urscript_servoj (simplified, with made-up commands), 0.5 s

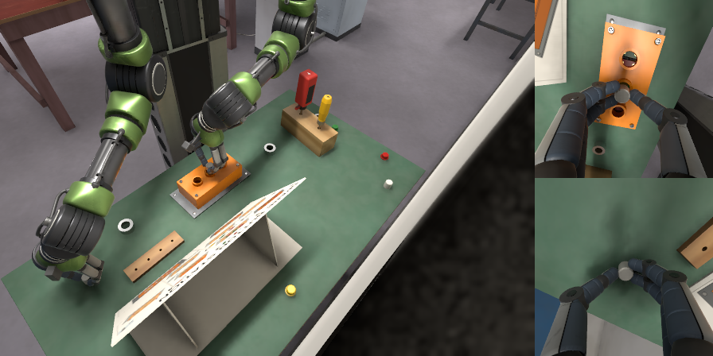R joints 47 -15 97 -41 -77 -92, 222 -477 876, 0 -1 -100, 60 80 -1, 13, tips 0 -15 145, 12 14 147, -12 16 146. L joints -65 -12 106 38 -93 80, 153 -93 941, 7 -10 -99, -96 -26 -4, 12, tips 0 15 146, 12 -14 146, -12 -15 146. Torso joints 816. Base. Camera 657 -339 1604, -45 41 -79, 62 78 6
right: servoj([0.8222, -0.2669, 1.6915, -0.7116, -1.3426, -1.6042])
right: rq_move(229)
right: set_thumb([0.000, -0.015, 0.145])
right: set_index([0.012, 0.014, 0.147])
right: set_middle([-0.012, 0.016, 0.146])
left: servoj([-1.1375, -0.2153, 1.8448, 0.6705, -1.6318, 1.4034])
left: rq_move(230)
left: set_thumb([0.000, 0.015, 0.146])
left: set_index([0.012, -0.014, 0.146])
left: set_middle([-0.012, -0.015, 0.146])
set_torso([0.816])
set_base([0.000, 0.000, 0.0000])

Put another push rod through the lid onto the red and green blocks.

right: rq_move(255)
right: set_thumb([0.000, -0.013, 0.144])
right: set_index([0.012, 0.011, 0.145])
right: set_middle([-0.012, 0.013, 0.145])
left: servoj([-1.1412, -0.2309, 1.8502, 0.6686, -1.6002, 1.3830])
left: rq_move(255)
left: set_thumb([0.000, 0.011, 0.144])
left: set_index([0.012, -0.009, 0.145])
left: set_middle([-0.012, -0.012, 0.145])
